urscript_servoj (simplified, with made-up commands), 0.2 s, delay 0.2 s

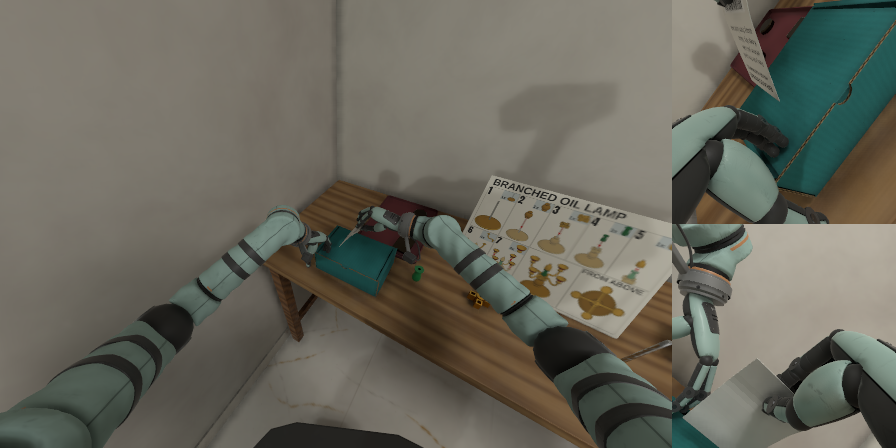R joints 49 30 -34 77 119 -38 -50, 596 -13 190, 31 64 -71, 31 64 71, 0, tips 13 34 104, 18 42 105, 3 43 105. L joints 46 28 -30 89 67 -88 31, 556 107 91, -4 4 -100, -82 58 5, 66, tips 13 0 104, 18 -78 105, 3 -78 105. Torso joints 276. Base. Head 5 37. Camera 127 8 611, 74 8 -67, 9 -100 -1
right: servoj([0.8557, 0.5310, -0.6020, 1.3474, 2.0716, -0.6674, -0.8805])
right: rq_move(255)
right: set_thumb([0.013, 0.034, 0.104])
right: set_index([0.018, 0.042, 0.105])
right: set_middle([0.003, 0.043, 0.105])
left: servoj([0.7954, 0.4861, -0.5299, 1.5457, 1.1722, -1.5306, 0.5484])
left: rq_move(47)
left: set_thumb([0.013, 0.000, 0.104])
left: set_index([0.018, -0.078, 0.105])
left: set_middle([0.003, -0.078, 0.105])
set_torso([0.276])
set_base([0.000, 0.000, 0.0000])
set_head([0.0939, 0.6373])

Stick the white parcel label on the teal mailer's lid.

right: servoj([0.7685, 0.4730, -0.5394, 1.2796, 2.1241, -0.7321, -1.0298])
right: set_thumb([0.015, 0.044, 0.100])
right: set_index([0.017, 0.034, 0.102])
right: set_middle([0.004, 0.038, 0.103])
left: servoj([0.7975, 0.4833, -0.5346, 1.5331, 1.1742, -1.5368, 0.5492])
left: rq_move(42)
left: set_index([0.018, -0.079, 0.105])
left: set_middle([0.003, -0.081, 0.106])
set_base([0.000, 0.000, 0.0003])
set_head([0.0956, 0.6376])
